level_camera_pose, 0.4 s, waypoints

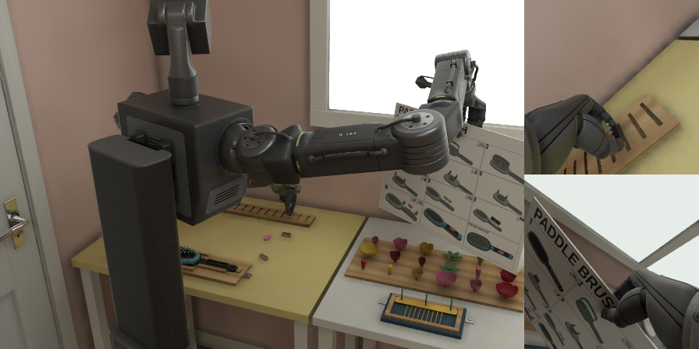R 456 476 1305, 0 100 0, 68 0 73, 0, tips 12 30 105, 16 42 105, 4 41 103, -11 38 102, -23 41 92. L 64 921 1791, 0 100 0, -40 0 -91, 10, tips 13 -24 104, 14 -55 105, 6 -37 53, -8 -34 48, -18 -34 43. Base. Camera 1758, -1 40 92, 100 4 0
R614619576500600500568500573000t500500500i500500500m500500500r500500500l500500500 L516730698500600500460500409010t500500500i500500500m500500500r500500500l500500500 B500500500

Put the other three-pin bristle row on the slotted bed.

R614619576501600500568500573000t500515494i500490496m500499499r501498499 L507719692500600500460500409000t501486496i501514496m500499499r499498499
